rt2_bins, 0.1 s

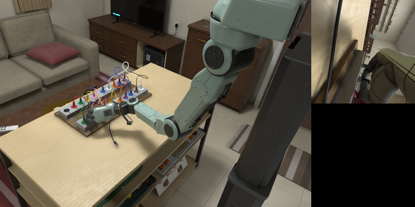R 731 -25 59, 90 -3 -43, 8 99 10, 0, tips 19 44 128, 24 67 132, 8 54 76, -13 51 68. Base. Camera -118 680 931, 43 -69 -58, -81 -58 9

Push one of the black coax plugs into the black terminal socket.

0 127 128 129 128 128 128 255 128 125 130 127 130 130 128 128 128 128 129 127 128 128 128
